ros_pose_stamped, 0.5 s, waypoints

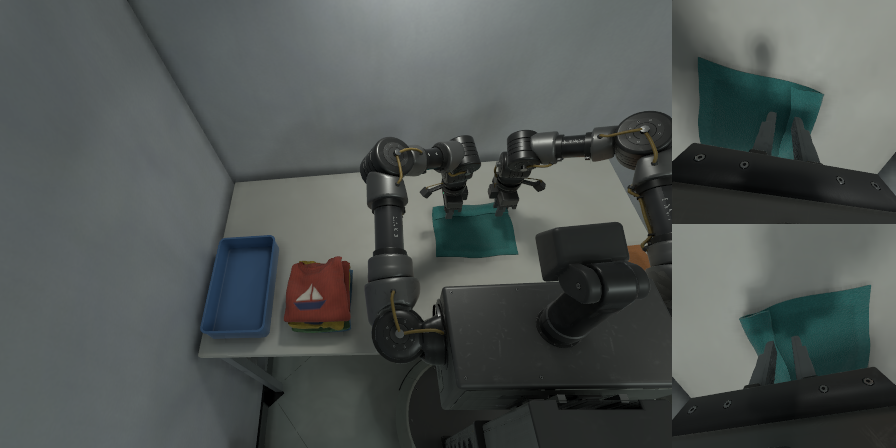R 545 -91 58, 0 0 -100, -100 2 0, 23. L 549 64 58, 0 0 -100, 100 -2 0, 23. Base. Camera -147 278 1074, 55 13 -83, 1 -99 -14
right_pose: {position: {x: 0.5454, y: -0.0909, z: 0.0582}, orientation: {x: 0.700, y: -0.714, z: 0.001, w: 0.001}}
right_gripper: {position: 0.0225}
left_pose: {position: {x: 0.5486, y: 0.0636, z: 0.0579}, orientation: {x: 0.714, y: 0.700, z: -0.002, w: 0.001}}
left_gripper: {position: 0.0228}
base: {forward: 0.0000, left: 0.0000, turn_left: 0.000}

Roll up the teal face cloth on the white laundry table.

right_pose: {position: {x: 0.5701, y: -0.0911, z: 0.0221}, orientation: {x: 0.700, y: -0.714, z: 0.017, w: -0.019}}
right_gripper: {position: 0.0255}
left_pose: {position: {x: 0.5674, y: 0.0640, z: 0.0223}, orientation: {x: 0.714, y: 0.699, z: 0.019, w: 0.018}}
left_gripper: {position: 0.0258}
